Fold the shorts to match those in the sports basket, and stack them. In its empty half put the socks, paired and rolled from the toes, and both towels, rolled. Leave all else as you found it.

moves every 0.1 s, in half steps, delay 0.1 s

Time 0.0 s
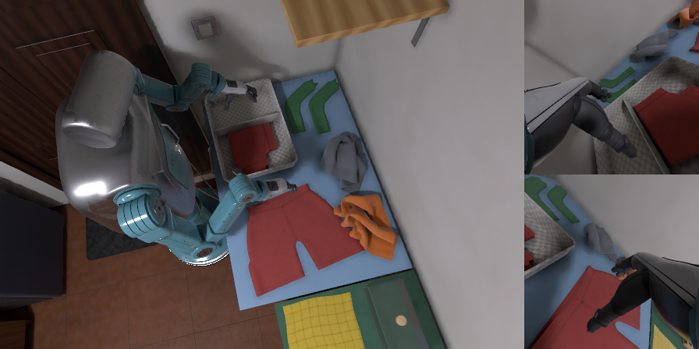C568 R494769338500600500595500532096t515488623i521606624m504606625e429768296 L462757427500600500405500468096t515512623i521394624m504394625e395762440

hold
B500497500
B499488500
B498476500
B498465500
B497455500
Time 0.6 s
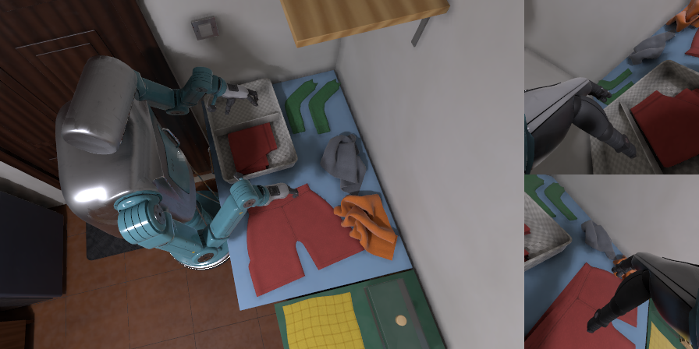C568 R496769331500600500595500532096t515488623i521606624m504606625e430768291 L463757420500600500405500468096t515512623i521394624m504394625e396762435

B496447500
B496441500
B496437499
B496436499
B496437500
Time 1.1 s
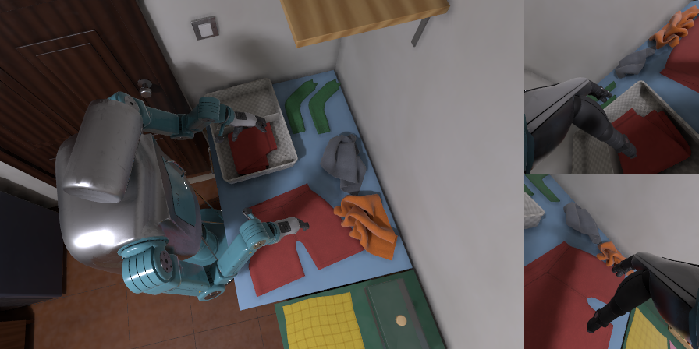C568 R505769297500600500595500532096t515488623i521606624m504606625e440768255 L472757386500600500405500468096t515512623i521394624m504394625e405762399

B496440500
B496445500
B497453500
B497462500
B498472500
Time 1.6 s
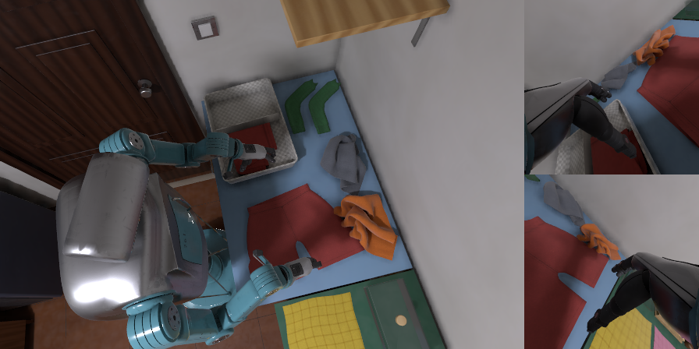C568 R512769271500600500595500532096t515488623i521606624m504606625e446768232 L479757360500600500405500468096t515512623i521394624m504394625e411762375

B499484500
hold
hold
hold
hold
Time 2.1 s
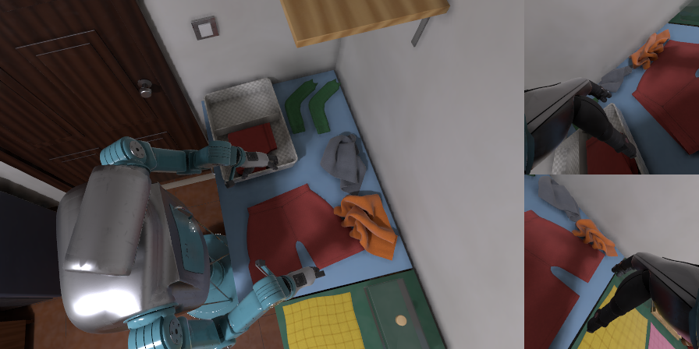C568 R513769266500600500595500532096t515488623i521606624m504606625e448768224 L480757355500600500405500468096t515512623i521394624m504394625e414762368

hold
hold
hold
R500502500 L500502500
R500514500e502512500 L500514500e502514496
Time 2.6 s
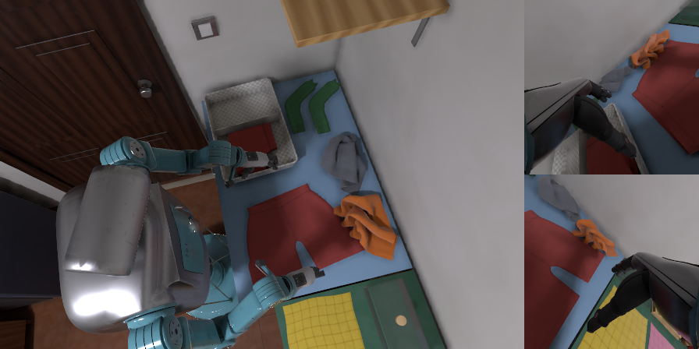C568 R513769266500600500595500532096t515488623i521606624m504606625e448768224 L481757355500600500405500468096t515512623i521394624m504394625e413762368

R500532500e504532498 L500532500e503530508
R500548500e502546498 L502548500e503538526
R502554500e500548496 L502554502e500534540
R500554500e498548496 L500552500e498532542
R498548500e502546498 L498546500e504530538
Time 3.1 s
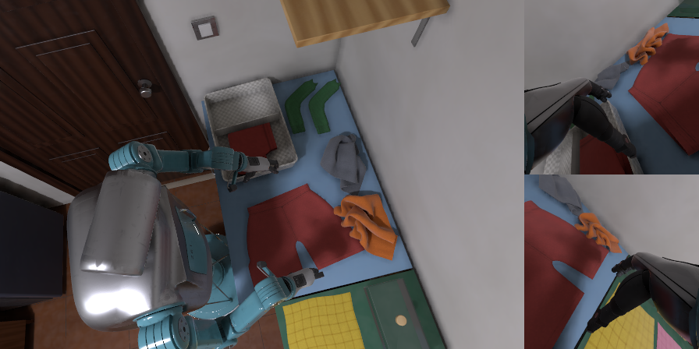C568 R513780266500600500595500532096t515488623i521606624m504606625e448776223 L481767355500600500405500468096t515512623i521394624m504394625e413769372

R500538500e508544501 L500538500e511530533
R500524500e515540505 L500526500e519526526
L500510500e514512515
R500500500
hold
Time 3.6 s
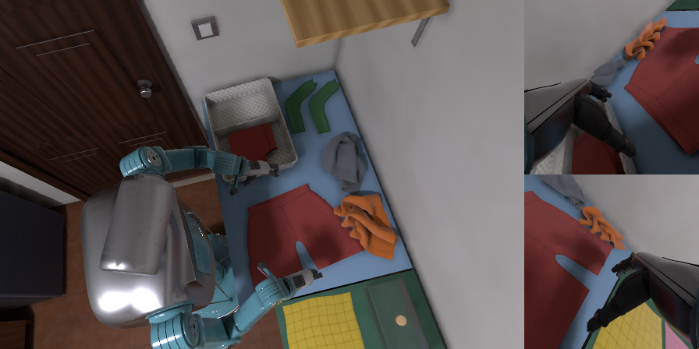C568 R513786266500600500595500532096t515488623i521606624m504606625e449786223 L481774355500600500405500468096t515512623i521394624m504394625e416776380

hold
hold
hold
E512498
E538494
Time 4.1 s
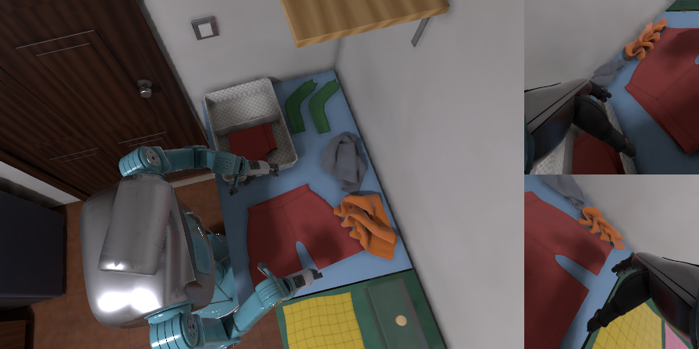C568 R513786266500600500595500532096t515488623i521606624m504606625e449786223 L481774355500600500405500468096t515512623i521394624m504394625e416776380

L500500500 E567489
E584486
E578487
E552491
hold
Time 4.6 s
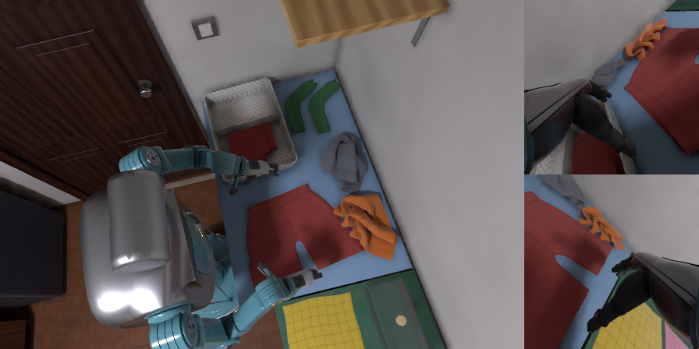C568 R513787266500600500595500532096t515488623i521606624m504606625e449786223 L481774355500600500405500468096t515512623i521394624m504394625e416776380

hold
hold
hold
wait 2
R511500506t500502501i500498501m500497500e518494491 L504500499t500498501i500502501m500503500
R525500512t500508501i500492501m500492500e535490484 L513502500t500492501i500508501m500508500
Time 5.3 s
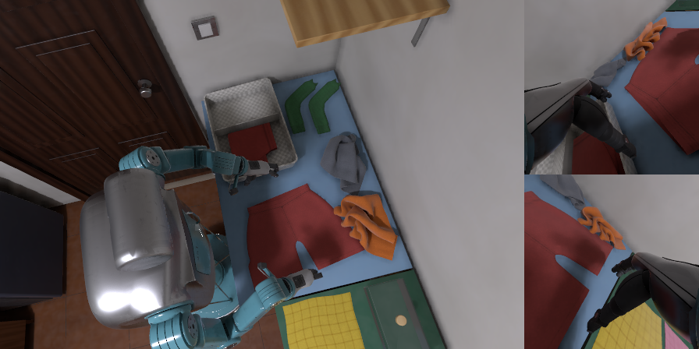C568 R513787266500600500595500532096t515488623i521606624m504606625e449786223 L481774355500600500405500468096t515512623i521394624m504394625e416776380

R540500519500498500500t500511501i500489501m500488500e541488496 L521504500500498500500t500489501i500511501m500512500
R549502524t500512500i500487500m500488500 L527506500t500488500i500513500m500512500
R553502530t500512500i500489500m500488500e543486516 L529508501500498500500t500488500i500511500m500512500
R553502530501498498500t500512500i500489500m500488500e550480501 L532510500500498500500t500488500i500511500m500512500
R555502526t500514500i500488500m500488500e548480501 L534512498t500486500i500512500m500512500
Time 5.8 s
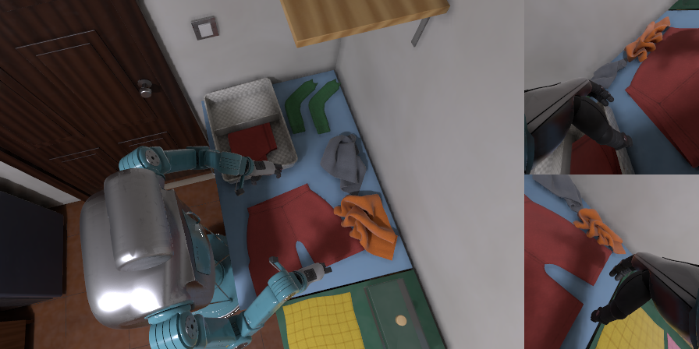C568 R525787272500600500595501533070t515504624i521589625m504590625e462782224 L487776355500600500406500467070t515496624i521411625m504410625e419775379

R553504525500498500500t500502500i500498500m500496500e537482514 L534514498500498500500t500498500i500502500m500504500
R550504527502498501500t500509500i500495500m500498500 L534516500t500491500i500505500m500502500
R550504529t500501500i500498500m500498500 L535516501t499500500i500502500m500502500
R550506527501498498500t500504500i500495500m500495500 L536518499500498500500t500496500i500505500m500505500
R550506529t500499500i500499500m500498500e536478512 L539520498t500501500i500501500m500502500
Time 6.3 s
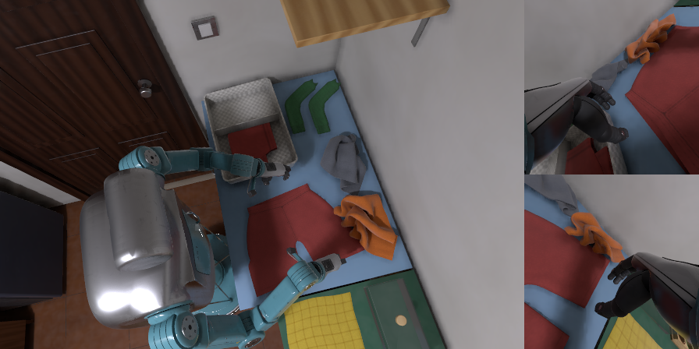C568 R538788279499600500594501534051t515515624i521580626m504581625e472777230 L496780355500600500406500466051t515486624i521420626m504419625e423774376

R548508526501498498500t501513498i500491499m500496499e539474502 L539524498t501487498i500508499m500504499
R548512526t500501500i500498500m500498500e533476508 L540526498t500499500i500502500m500502500
R546516525t500505500i500496500m500497500e527480519 L542530499501498498500t500495500i500505500m500503500
R546518527t499496500i500503500m500499500e529478515 L543534497t500504501i500498501m500500501
R546522527500498500500t500497500e530474510 L545540498t500502500i500498500
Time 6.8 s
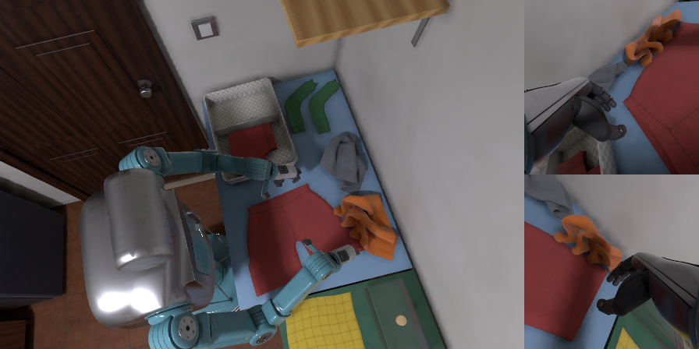C568 R551791286500600500594500535041t515520624i521574625m504577625e481770233 L507787355499600500407500464041t515481624i521426625m504424625e427774373

R546524525e527472515 L545542496
R544526527e526472517 L547544496
R540526525e527472515 L547544496
R534524519e520478515 L539540498498498499500
R525518514503498499500 L528528498e511492497
